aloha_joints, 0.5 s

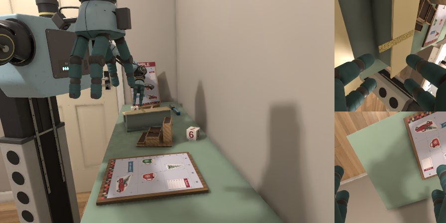R joints -19 125 31 116 123 -82 -51, 400 -281 323, 0 0 -100, 0 100 0, 112, tips 19 -66 131, 19 66 131, -19 66 131, -19 -66 131. L joints 63 130 -108 107 -33 73 -117, 156 441 135, 17 -72 -67, 38 -58 72, 38, tips 18 27 131, 19 -27 131, -19 -27 131, -19 27 131. Torso joints 729. Base. Camera 597 -616 367, -24 94 -26, 97 24 -3
[1.103, 2.266, -1.877, 1.864, -0.584, 1.276, -2.041, 0.34, 0.018, 0.027, 0.131, 0.019, -0.027, 0.131, -0.019, -0.027, 0.131, -0.019, 0.027, 0.131, -0.331, 2.178, 0.532, 2.023, 2.143, -1.437, -0.895, 1.00, 0.019, -0.066, 0.131, 0.019, 0.066, 0.131, -0.019, 0.066, 0.131, -0.019, -0.066, 0.131, 0.729, 0.000, 0.000, 0.000]

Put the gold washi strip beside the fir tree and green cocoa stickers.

[1.128, 2.226, -1.962, 1.802, -0.577, 1.269, -2.111, 0.34, 0.018, 0.027, 0.131, 0.019, -0.028, 0.131, -0.019, -0.027, 0.131, -0.019, 0.027, 0.131, -0.331, 2.179, 0.532, 2.024, 2.142, -1.437, -0.894, 1.00, 0.019, -0.066, 0.131, 0.019, 0.066, 0.131, -0.019, 0.066, 0.131, -0.019, -0.066, 0.131, 0.729, 0.000, 0.000, 0.000]
